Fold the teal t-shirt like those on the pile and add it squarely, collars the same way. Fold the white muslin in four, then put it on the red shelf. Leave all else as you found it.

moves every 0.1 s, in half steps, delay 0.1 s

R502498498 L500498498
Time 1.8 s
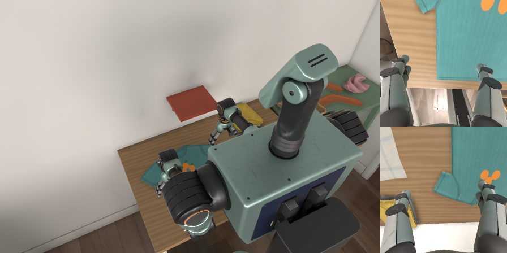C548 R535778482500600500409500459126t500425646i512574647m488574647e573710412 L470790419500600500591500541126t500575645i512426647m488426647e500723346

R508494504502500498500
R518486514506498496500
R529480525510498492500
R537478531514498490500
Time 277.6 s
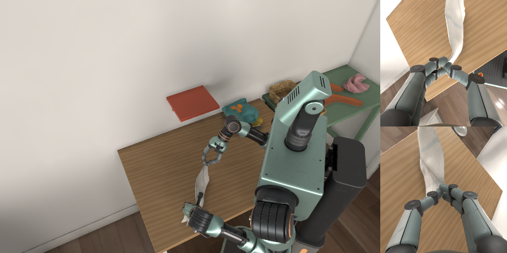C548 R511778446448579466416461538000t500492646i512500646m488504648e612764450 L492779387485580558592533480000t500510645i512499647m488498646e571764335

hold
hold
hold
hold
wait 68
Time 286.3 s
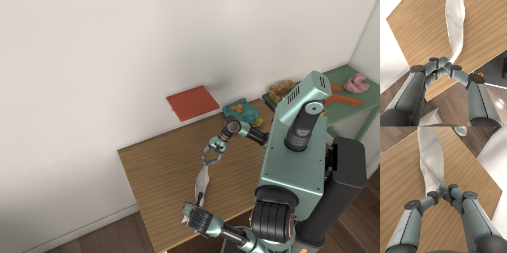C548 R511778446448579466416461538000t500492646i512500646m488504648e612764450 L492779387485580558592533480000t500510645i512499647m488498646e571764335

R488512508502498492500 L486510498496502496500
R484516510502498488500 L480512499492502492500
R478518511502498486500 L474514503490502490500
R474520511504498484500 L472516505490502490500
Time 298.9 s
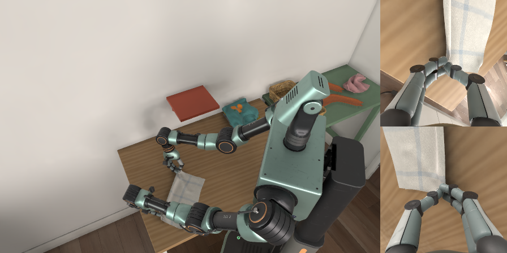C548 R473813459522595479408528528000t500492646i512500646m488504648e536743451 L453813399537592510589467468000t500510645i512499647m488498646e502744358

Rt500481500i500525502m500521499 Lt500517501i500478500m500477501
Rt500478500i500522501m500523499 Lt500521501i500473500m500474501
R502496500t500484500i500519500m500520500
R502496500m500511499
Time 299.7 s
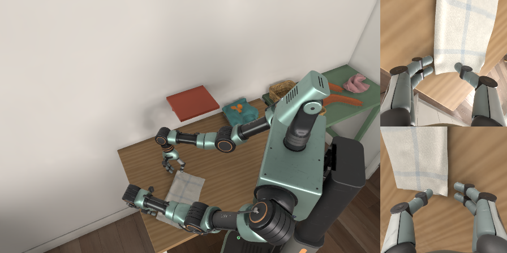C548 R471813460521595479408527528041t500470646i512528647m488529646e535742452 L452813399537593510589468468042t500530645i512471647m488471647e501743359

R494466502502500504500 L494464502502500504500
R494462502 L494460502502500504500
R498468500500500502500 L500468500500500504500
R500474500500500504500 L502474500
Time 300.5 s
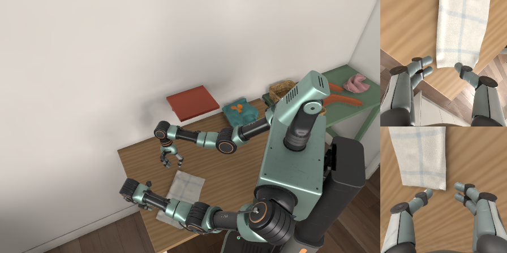C548 R469802460517596480407522528042t500470646i512529647m488529646e536743451 L450802400533594511590472467043t500530645i512471647m488471647e503744359

hold
B500506497
B499515492
B499527487
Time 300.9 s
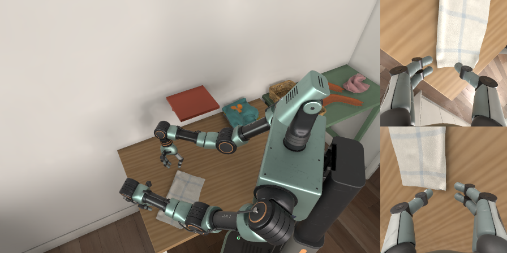C548 R469803460517596479407522529042t500470646i512529647m488529646e536743450 L449803400533594510590472467043t500530645i512471647m488471647e502744359

L500498490502500500500 B498537482
B498547477
B498555473
B498559471
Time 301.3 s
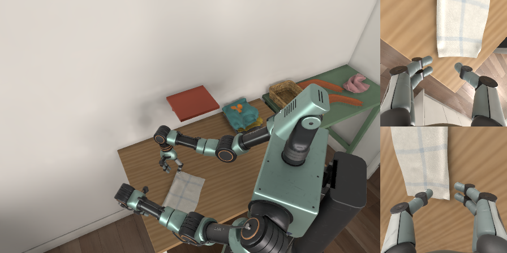C548 R469803450516596479409522534042t500470646i512529647m488529646e535743438 L445802391533594509588472462043t500530645i512471647m488471647e497745348

B498564468
B498566467
L502498500 B498569466
B498567467
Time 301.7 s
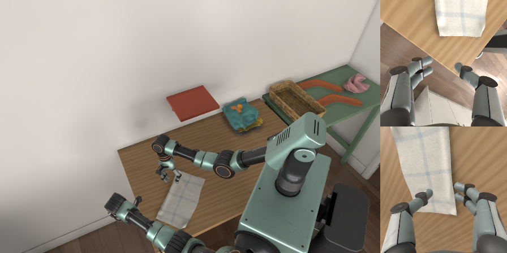C548 R466803436514596477412522543042t500470646i512529647m488529646e532743418 L438802379534594506584472453043t500530645i512471647m488471647e485744332

B498564468
B498559471
B498552474
B499543478
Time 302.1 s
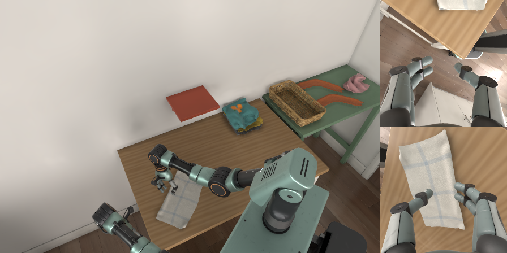C548 R463803421512596476417522551042t500470646i512529647m488529646e526743397 L429803367535594503579472446043t500530645i512471647m488471647e471744316

B499534483
B499524488
B499512494
hold
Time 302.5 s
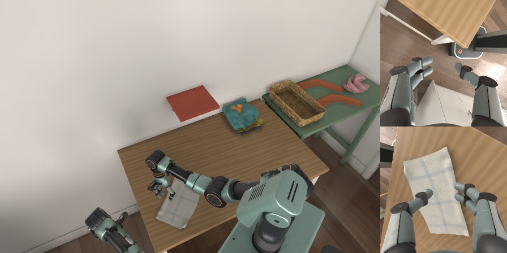C548 R460803414511596476419522554042t500470646i512529647m488529646e522743386 L424803362535594501577472442043t500530645i512471647m488471647e463744308

hold
hold
hold
hold
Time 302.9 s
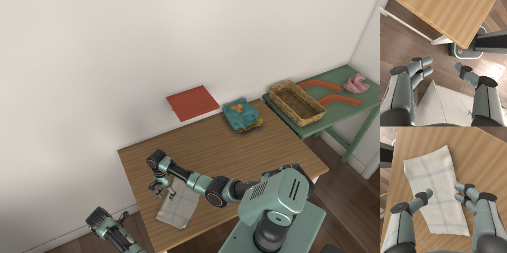C548 R461803415510596476419522554042t500470646i512529647m488529646e522743385 L425802363534594501577472442043t500530645i512471647m488471647e463744307

R504496496502506500500t500496500i500504500m500503500 L500498498502502502500i500501500
R508498498502512500500t500488500i500513500m500512500 L502498502502506502500t500497499i500503499m500503499
R512498502504518498500t500480500i500520500m500520500 L502498506502510504500t500499500i500502500m500501500
R514498502506524498500t500474500i500526500m500526500 L500498508502514506500t500496499i500503499m500503499
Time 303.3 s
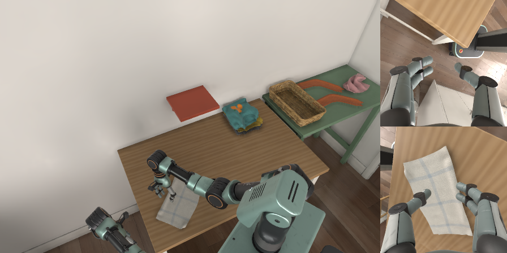C548 R462803414509597476423522559054t500464646i512535647m488535647e523744385 L424803363534594501575474440040t500529645i512472646m488472646e463745308

R516500500506528498500t500474500i500528499m500527500 L500498508504516506500t500492499i500506499m500506499
R518498498506530498500t500474500i500528499m500524500 L500498508506518506500t500500501i500499500m500500501
R518498498508532498500t500483500 L500498508506518506500
R520500501508532498500m500511499 L500498508504518508500i500497501m500497501
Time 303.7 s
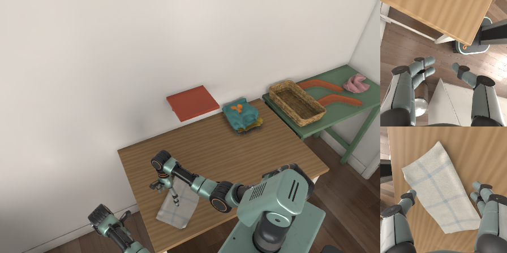C548 R465803415506598479437520575118t500432647i512568647m488566647e527748382 L424803365529596500568479430034t500525645i512475646m488475646e464744309

R520500501506532498500t500496499 L498498508504518508500
R520500501506532498500 L498498510506518508500t500501500
R520500501508532498500 L498498510506520508500
R520500501508532498500 L500498508506520506500
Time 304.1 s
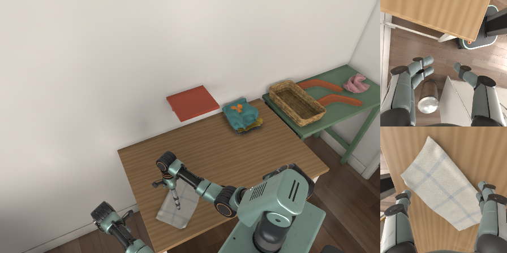C548 R468803415503599483458516589126t500426646i512574646m488574646e531752379 L423803367524597500559485421039t500528646i512472647m488473647e465743311

R520500501508532498500 L500498508504520506500
R522500503508532498500 L500498510504520508500
R522502503506532498500 L498500510506520508500
R524504503506532498500 L500500508506520508500
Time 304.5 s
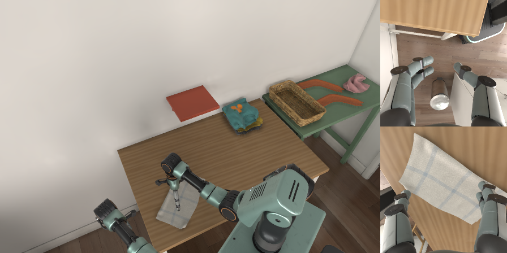C548 R473804416500599489481511597126t500425645i512574646m488574646e536756376 L422803369519598499547491412039t500529646i512472647m488472647e467743312

R524504503508532498500 L500498508506520508500
R526506503508532498500 L500498508506520508500
R528510503508532498500 L498500508504520508500
R528510503508532498500 L498500508504520508500
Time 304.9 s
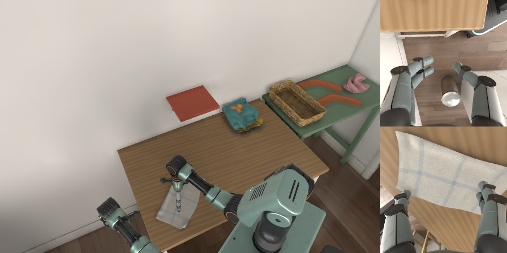C548 R478805417500600494505506600126t500425645i512574646m488574646e541759374 L421803371513599501533497406039t500529646i512472647m488472647e469744313

R528514503508534498500 L498498510506520508500
R526520503506530498500 L500500510506520506500
R522528501506524498500 L498498510506520506500
R516532498504518500500 L498498508506518504500
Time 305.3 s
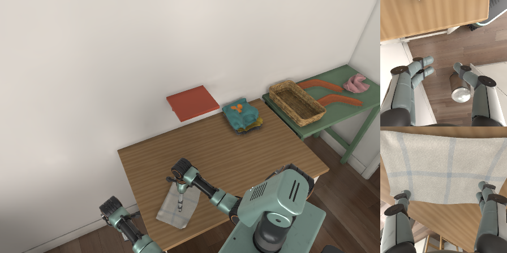C548 R483809418500600499528501596126t500425645i512574646m488574646e546761371 L421804374508600503519501402039t500529646i512472647m488472647e470744314

R510530496502510500500 L500498504504512504500
R506524496 L500498502502506506500
R502510498500502500500
hold
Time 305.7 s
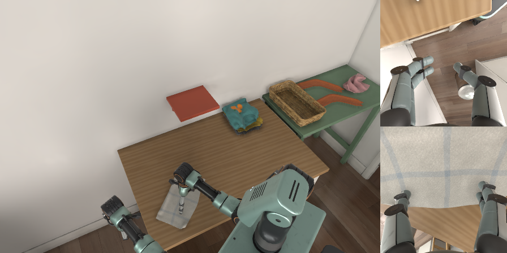C548 R485815418501600501534499594126t500425645i512574646m488574646e548763369 L420804375505600505511504401039t500529646i512472647m488472647e471744314

hold
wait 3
R500500498
hold
R502500498
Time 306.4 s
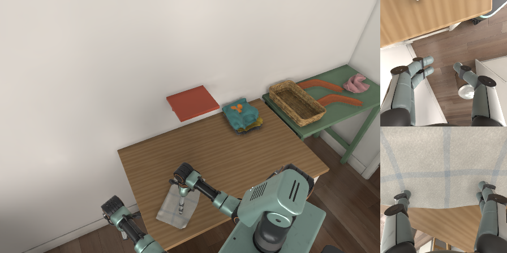C548 R485816418501600500535499594126t500425645i512574646m488574646e548763370 L420804375505600505511504401039t500529646i512472647m488472647e472744314

R502500498
R502502498
hold
R500500500
R502500498
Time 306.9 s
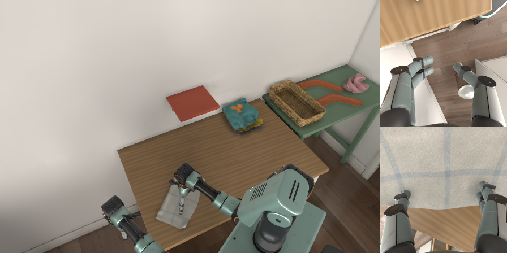C548 R485816418500600500535499594126t500425645i512574646m488574646e548763370 L420804375505600505511504401039t500529646i512472647m488472647e472744314

R506500498
R508502496
R508500496
R508500496
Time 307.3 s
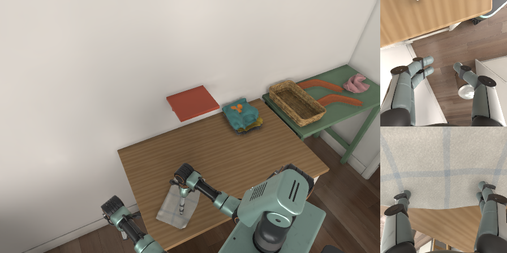C548 R486817418500600500535499594126t500425645i512574646m488574646e549763369 L420804375505600505511504401039t500529646i512472647m488472647e472744314

R508500496
R506500496
hold
hold
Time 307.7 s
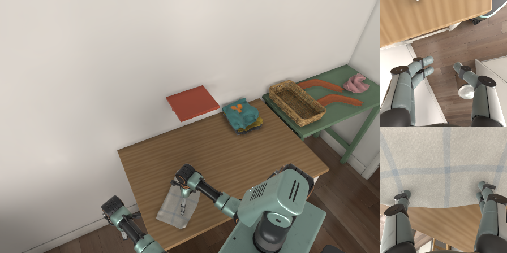C548 R487817417500600500535499594126t500425645i512574646m488574646e550763369 L420804375505600505511504401039t500529646i512472647m488472647e472744314

R500498500
R494500502
R488500504
R490502502
hold
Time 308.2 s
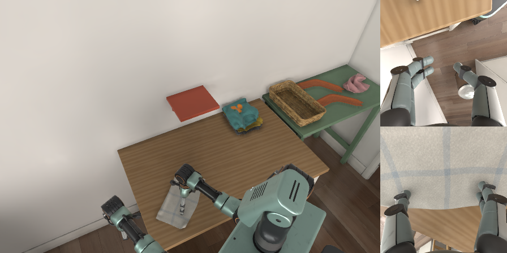C548 R486817418500600501534499594126t500425645i512574646m488574646e549763369 L420804375505600505511504401039t500529646i512472647m488472647e472744314

R502500498
R502502498
hold
hold
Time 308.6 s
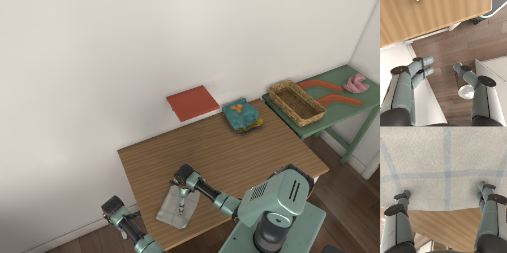C548 R485818418500600500535500594126t500425645i512574646m488574646e549763370 L420804375505600505511504401039t500529646i512472647m488472647e472744314

R502500498502500500500
hold
R502502498
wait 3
R504500498
R506502496t500500501
R508502496
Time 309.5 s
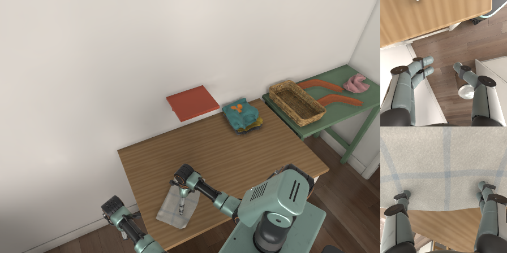C548 R485818418500600500535500594126t500425645i512574646m488574646e549763370 L420804375505600505511504401039t500529646i512472647m488472647e472744314

R510500494 L502498498
R510502494
R510502496t500502500
hold
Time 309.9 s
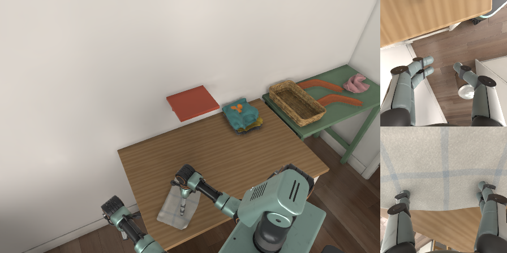C548 R486818417500600500535500594126t500423645i512574646m488574646e550763369 L420804375505600505511504401039t500529646i512472647m488472647e472744314

hold
Rt500503501
hold
R502496498500500500500m500500501
R502488498t500504502
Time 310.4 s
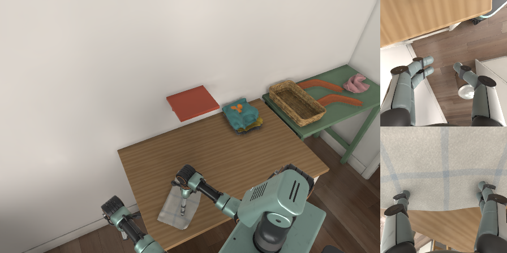C548 R487818417500600501535499594126t500424645i512574646m488574646e551763369 L420804375505600505511504401039t500529646i512472647m488472647e472744314

R502482500t500503501
R502486500t500499500
hold
Rt500498499
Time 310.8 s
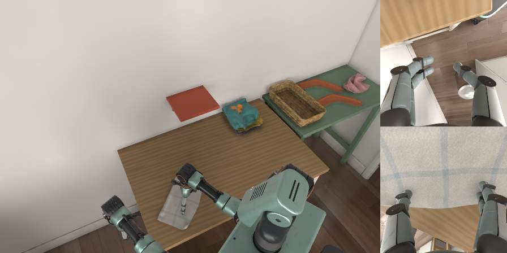C548 R487816417500600500535500594126t500427646i512574646m488574647e551764369 L420804375505600505511504401039t500529646i512472647m488472647e472744314

hold
R502498498t500504499i500495500m500496499
R504494496t500512500i500488500m500488500
R508492494502500498500t500512500i500488500
R510492492t500511500i500489500m500489500
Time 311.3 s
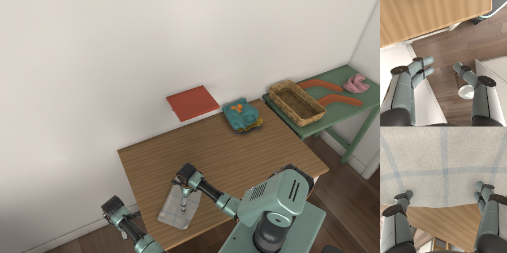C548 R488815417500600501535499594117t500432646i512566647m488566647e551764368 L420804375505600505511504401039t500529646i512472647m488472647e472744314

R512494490t500507500i500489500m500490500
R514496490502502500500t500505500i500488500m500490500
R514500490t500505500i500489500m500490500
R512502490t500506500i500489500m500490500
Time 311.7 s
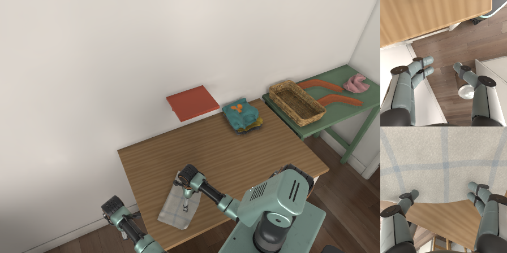C548 R490814416501600502535498594095t500442646i512553647m488554647e553764366 L420804375505600505511504401039t500529646i512472647m488472647e472744314

R512504490502500498500t500507500i500488500m500490500
R512506492t500508500i500488500m500489500
R508506494t500508500i500488500m500489500
R506502496t500509500i500488500m500489500
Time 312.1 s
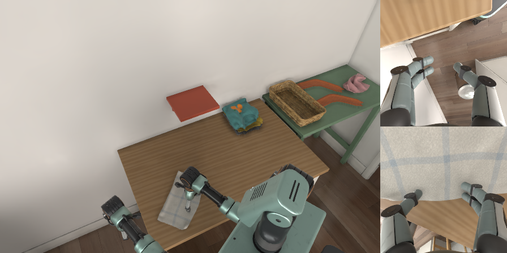C548 R493816414502600503535497593074t500450646i512540647m488543647e554765364 L420804375505600505511504401039t500529646i512472647m488472647e472744314

Rt500509500i500489500m500488500
Rt500509500i500495500m500489500
Rt500510500i500496500m500494500
Rt500512500m500496500
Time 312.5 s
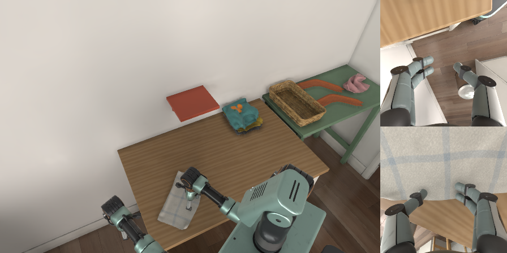C548 R493816414502600503535497593052t500460646i512529647m488530647e555765363 L420804375505600505511504401039t500529646i512472647m488472647e472744314

Rt500501499i500497499m500497499
Rt500504499i500494499m500494499
Ri500499500m500499500
Rt500507499i500497499m500497499
Rt500511498i500495499m500495498
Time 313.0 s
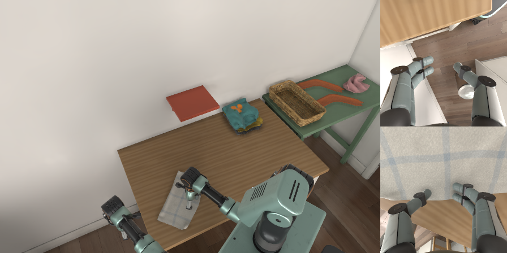C548 R493816414502600503535497593040t500468645i512525646m488525647e555765363 L420804375505600505511504401039t500529646i512472647m488472647e472744314

Rt500500501i500501500m500501500
Rt500500501i500503501m500503501
R502500500
R502504500500500504500
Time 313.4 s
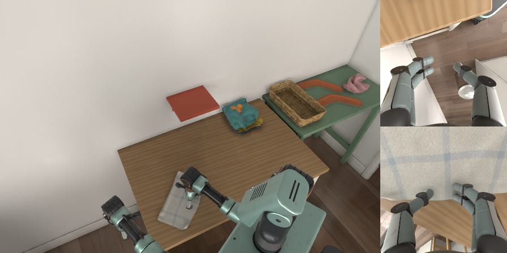C548 R493816414502600503535497593037t500472645i512525646m488525646e555765363 L420804375505600505511504401039t500529646i512472647m488472647e472744314

R502508502498500508500
R504508502
R502508500
R502506498m500501500
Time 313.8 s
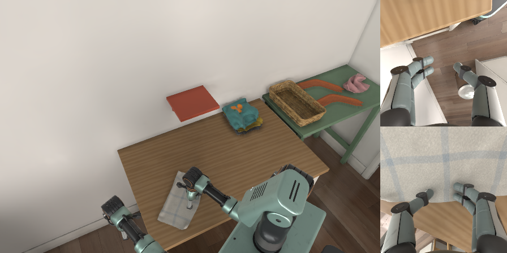C548 R493818415498600502535499593037t500472645i512527647m488526647e557765364 L420804375505600505511504401039t500529646i512472647m488472647e472744314

hold
Ri500501500
hold
Rm500502500
hold
R502504498
Rm500502501
Rt500499501
hold
Ri500501501
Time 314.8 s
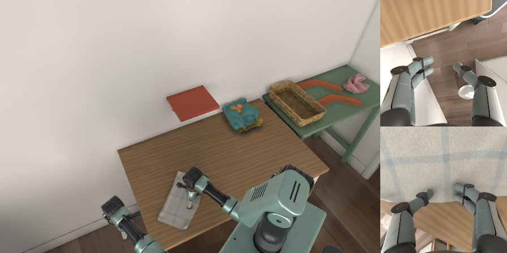C548 R493818414498600502535499593037t500472646i512527646m488527646e557765365 L420804375505600505511504401039t500529646i512472647m488472647e472744314

hold
Rt500505500i500496500m500496500
Ri500495500
Rt500506500i500495500m500495500
Rt500506500i500495500m500495500
Rt500506500i500495500m500495500
Rt500506500i500495500m500495500
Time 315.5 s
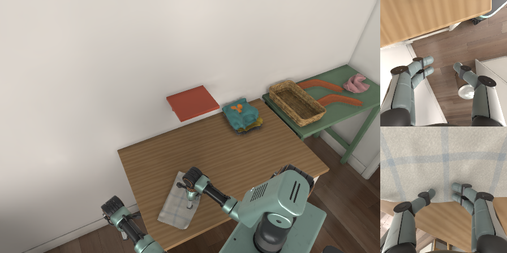C548 R493818414498600502535499593030t500476646i512523647m488523646e557765365 L420804375505600505511504401039t500529646i512472647m488472647e472744314

Rt500506499i500495500m500495500
Rt500506499i500495500m500495500
R504504500t500506499i500495500m500495500
Rt500505500i500495500m500496500
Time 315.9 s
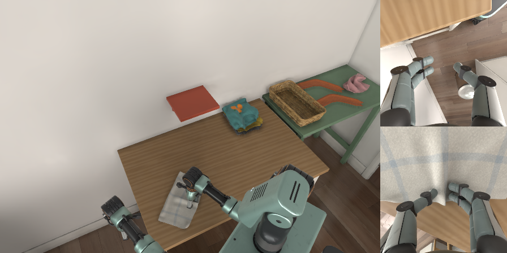C548 R493818414498600502536499593019t500481646i512517647m488517646e557765365 L420804375505600505511504401039t500529646i512472647m488472647e472744314

Rt500504500i500495500m500496500
R502504496t500504500i500495500m500496500
Rt500505500i500495500m500496500
R502506498t500505500i500495500m500496500
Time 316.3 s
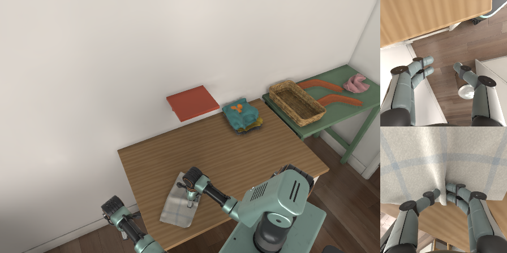C548 R493818415498600502536499593010t500485645i512512647m488512646e557765365 L420804375505600505511504401039t500529646i512472647m488472647e472744314

Rt500505500i500495500m500496500
Rt500505500i500495500m500496500
Rt500505500i500495500m500496500
Rt500506500i500495500m500496501
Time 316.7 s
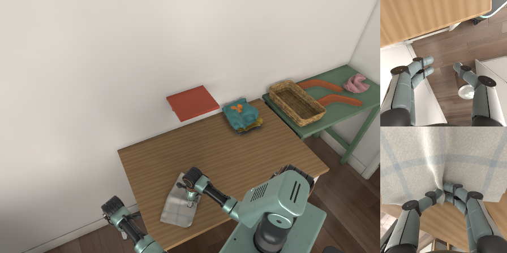C548 R493818414498600502536499593002t500489646i512508647m488508646e557765365 L420804375505600505511504401039t500529646i512472647m488472647e472744314

R504506500t500506499i500494499m500496500
Rt500507499i500494499m500495500
Rt500504498i500497499m500498499
Rt500508497i500494498m500495498
Rt500511495i500491496m500492496
hold
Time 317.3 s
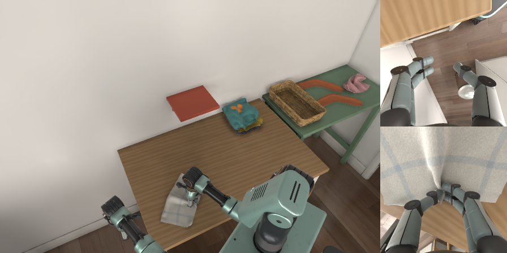C548 R493817414498600502536499593000t500491647i512505648m488505647e557765365 L420804375505600505511504401039t500529646i512472647m488472647e471744314

Rt500511495
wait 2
Rt500511495m500492497
R504504498t500515494i500489495m500490496
Rt500515493
R504502498
